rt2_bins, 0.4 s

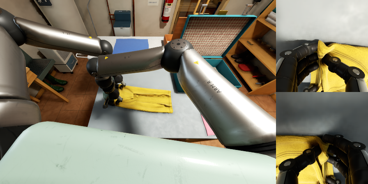R 369 200 18, 0 -1 -100, -2 100 -1, 8, tips 0 -10 142, 23 11 145, 0 16 145, -23 11 145. L 485 202 18, 0 -5 -100, 2 -100 5, 4, tips 0 9 141, 23 -9 145, 0 -13 145, -23 -13 144. Base. Head 8 58. Camera 122 12 579, 52 7 -85, 14 -99 0

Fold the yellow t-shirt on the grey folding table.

0 128 127 128 128 128 128 255 128 129 128 128 127 128 128 127 127 128 127 128 128 127 128 128 128 128 255 128 126 128 128 129 128 128 130 128 128 130 128 128 128 128 128 128
